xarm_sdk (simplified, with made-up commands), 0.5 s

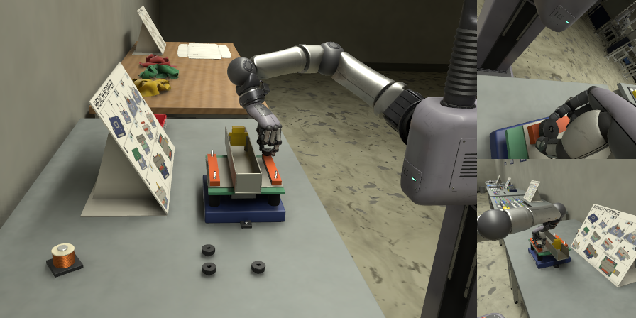R 417 -168 112, 1 -1 -100, -57 82 -1, 15, tips 11 21 104, 13 58 106, 6 38 53, -9 36 47. Base. Camera 612 885 522, -11 -92 -38, -99 10 4
arm.set_servo_cartesian([417.4, -168.2, 112.4, -179.3, -0.1, -144.9])
arm.set_gripper_position(153)
arm.move_thumb(11.5, 20.7, 104.1)
arm.move_index(13.1, 57.9, 105.5)
arm.move_middle(5.6, 37.8, 53.0)
arm.move_ring(-9.0, 35.8, 46.8)
base.move(0.0, 0.0, 0.0)

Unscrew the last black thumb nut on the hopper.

arm.set_servo_cartesian([413.3, -167.3, 122.6, -179.8, 0.1, -219.5])
arm.set_gripper_position(205)
arm.move_thumb(12.2, 16.9, 104.2)
arm.move_index(13.1, 61.3, 105.6)
arm.move_middle(5.6, 37.7, 58.2)
arm.move_ring(-9.0, 35.2, 51.5)
base.move(0.0, 0.1, 0.0)
